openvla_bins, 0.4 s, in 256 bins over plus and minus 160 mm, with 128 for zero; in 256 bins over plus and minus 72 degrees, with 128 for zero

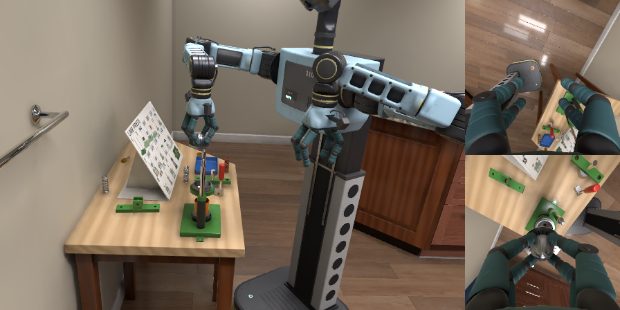R -103 -51 1129, -7 92 39, 83 -17 54, 16, tips 19 -16 130, 19 16 130, -19 15 130, -19 -15 130. L 206 5 900, -6 92 39, -93 9 -35, 54, tips 18 35 131, 19 -35 131, -19 -36 131, -19 35 131. Base. Camera 1455, 6 -92 -39

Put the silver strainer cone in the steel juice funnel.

130 180 145 128 127 128 2 128 128 128 128 128 128 128 128 128 128 128 128 128 128 128 128 128 128 123 128 128 128 128 128 128 128 128 128 128 128 128 128 128 128
